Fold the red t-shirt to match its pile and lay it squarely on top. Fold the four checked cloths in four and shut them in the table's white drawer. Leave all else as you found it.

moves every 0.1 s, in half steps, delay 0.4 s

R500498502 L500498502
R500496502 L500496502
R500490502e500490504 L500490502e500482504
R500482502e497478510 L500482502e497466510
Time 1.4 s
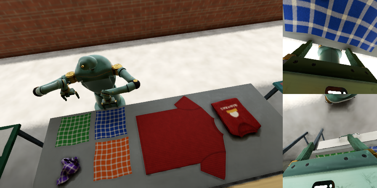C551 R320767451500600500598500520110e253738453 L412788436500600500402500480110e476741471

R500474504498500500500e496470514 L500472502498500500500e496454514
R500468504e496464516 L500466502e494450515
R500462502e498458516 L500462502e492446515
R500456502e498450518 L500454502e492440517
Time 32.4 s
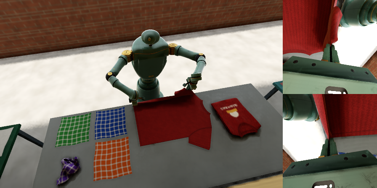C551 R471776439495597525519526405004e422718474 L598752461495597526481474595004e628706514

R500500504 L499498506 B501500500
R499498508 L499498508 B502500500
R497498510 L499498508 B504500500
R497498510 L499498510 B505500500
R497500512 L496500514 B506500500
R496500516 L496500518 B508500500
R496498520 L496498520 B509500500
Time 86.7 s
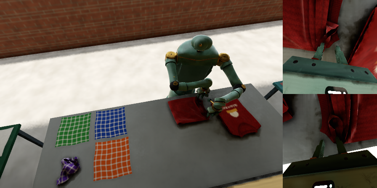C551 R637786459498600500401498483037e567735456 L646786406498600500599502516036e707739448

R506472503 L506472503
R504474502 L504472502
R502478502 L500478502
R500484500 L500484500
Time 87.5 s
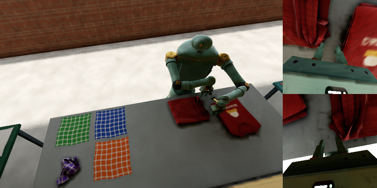C551 R642779460500600500401500483037e571731456 L651779407500600500599500516036e710735448

hold
hold
R496492502500506500500 L498490500500494500503
R494482501500514498505 L496480500500486500505
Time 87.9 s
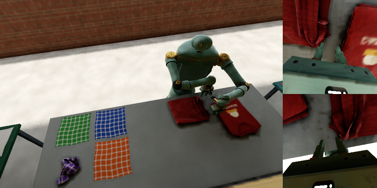C551 R642778460500600500401500483037e571730456 L651778407501600500599500516036e710734448

R488470501498522498500 L492470499500476500500
R484466500498528500504 L488466497500470500504
R478468499500532500500 L482468496500468502500
R474474501500532500500 L478472495500468502500
R476482501500530500500 L478480497500468500500
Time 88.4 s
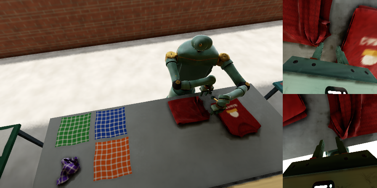C551 R641776460501600501401501490042e569730455 L650776407500600500597500523041e710731447

R478488501500530500500e482492498 L478486497500468500500
R478490501500528500500 L478490497498468500500
R476492501500528500500 L476492497498468500500
R474492501502528500500 L472492497500468500500
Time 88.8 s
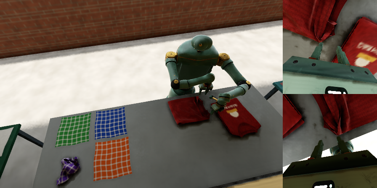C551 R636770460501600499401501515046e565728455 L646770406500600500588500547045e707726445

R471494503502528502500 L468494498500468500500
R470496503500528502500e472496501 L466494496500468500500
R470496503500526500500e470490503 L466496498500468500500
R474496501500522500500 L470496499500474502500
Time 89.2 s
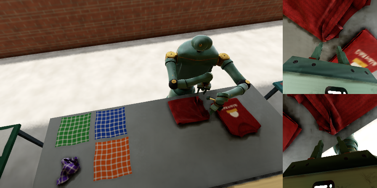C551 R632768460501600499405501532046e560728455 L642768406500600500577500564045e703723443

R480498502500516500500 L478496499498482500500
R490500503500508500500 L490498499498490500500
L496498500
hold
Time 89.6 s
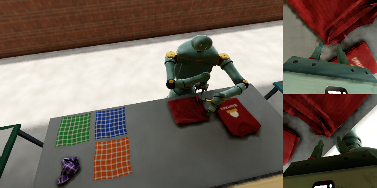C551 R625767460500600500414501550046e554727455 L635767405500600500560500580045e696720442

hold
hold
hold
B502494500
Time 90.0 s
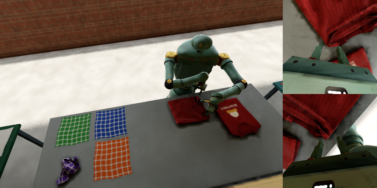C551 R623767460500600500416501555046e553727456 L633767405500600499554500584045e695720442

B505484500
B509472500
B513461499
B516452499
B519445499
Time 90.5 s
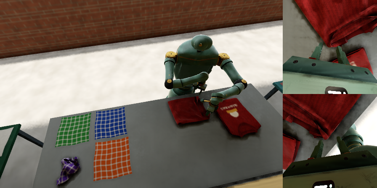C551 R621767460500600500416500555046e550727455 L630767404500600499554501584045e692720441

B520441499
B520439499
B520440499
B519444499
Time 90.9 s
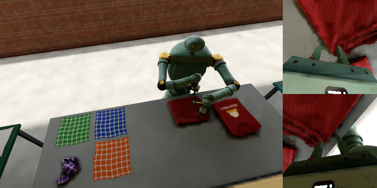C551 R601767455500600500416500555046e531727451 L610767400500600499555501584045e672720437

B517450499
B514458500
B511468500
B507480500
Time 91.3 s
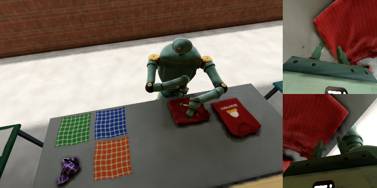C551 R572767449501600500417501555046e505727446 L581767394500600500555500583045e647720431

hold
hold
hold
hold
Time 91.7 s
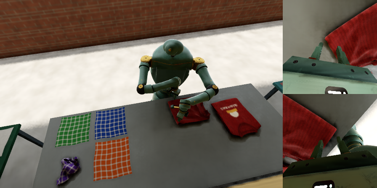C551 R560767447501600500417501555046e491727443 L569767391500600500555500583045e632720428

hold
hold
R502500502 L502500502
R500510500 L500510504
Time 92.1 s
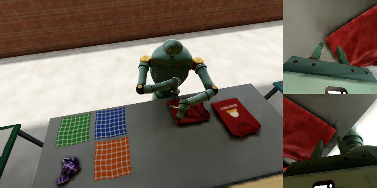C551 R561767447500600500417501555046e490727443 L569767391500600499555500583045e632720428

R498524496 L501524508
R497540494 L503542512
R497550494 L503550512
R497546494 L501546512
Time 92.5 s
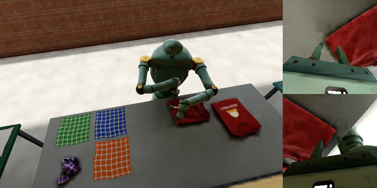C551 R561768447500600500417500555046e490728443 L569768391500600499555500583045e632720428

R499532494 L501532510
R500516498 L501516506
hold
hold
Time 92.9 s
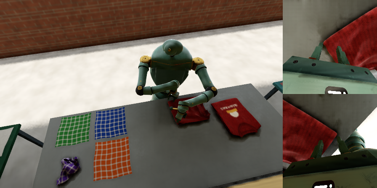C551 R560777445500600500417500555046e489733444 L570777394500600500555500583045e634726429

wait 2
R500506502 L500506502
R500512502 L500512502502500500500
R500522502502498502500 L500522500
R500526500e500500500 L500526500
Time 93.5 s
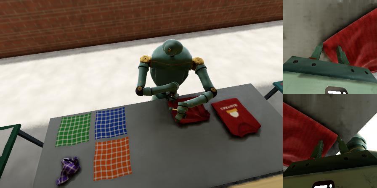C551 R560780445500600500417500555046e489734444 L570780394500600499555500584045e634727429

R502524500e500498500 L500524500
R500516500 L500516502
R500508502 L500508502
R500502502
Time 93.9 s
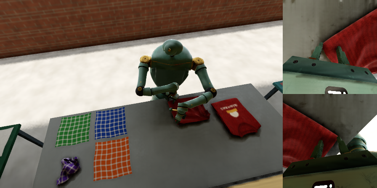C551 R560783445499600500416499554046e489736445 L570783394500600501555500584045e634730429

hold
hold
hold
R500502502 L502504500
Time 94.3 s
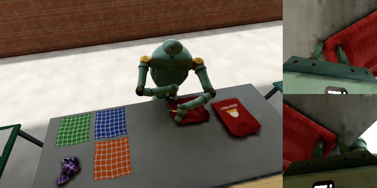C551 R560786445499600500416499554046e489736445 L570786394500600500555500584045e633731430

R500504502
R500506500 L500504502
R500504500500500500497
R500504500500500500490 L500504502
L500504500
R500504502500500500509 L500504500
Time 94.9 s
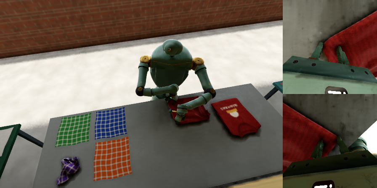C551 R560787445499600500416499555046e489736445 L570787394500600500555500584045e634732430

R500504502500500500504 L502504502500500500493
R502504500
R502504498502500500493 L502506502500500500495
R502504498 L502506502
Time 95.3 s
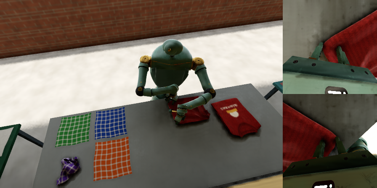C551 R560787445500600500416500554041e489737445 L570787394500600500555500584045e633732430

R502506498500500502496 L504504502498500500494
R504506498500500502500 L504504504
R502506498502500502493 L504506502500500500495
R502504498 L504506502
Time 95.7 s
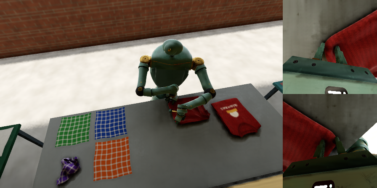C551 R561787444500600500416500554034e489737445 L570787395500600501555499584034e634732430

R502504500500500500495 L502506502500500500494
R504506498500500500500 L504506502
R502506498502500500494 L504506502498500500493
R502506498 L504506502
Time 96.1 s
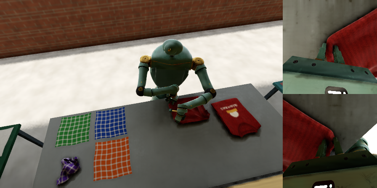C551 R561787444500600500416500555024e490737445 L571787395500600501555499583025e635732430

R502506498500500502495 L504506502500500500495
R504506498 L504506504
R504506498500500500497 L504506504500498500496
hold
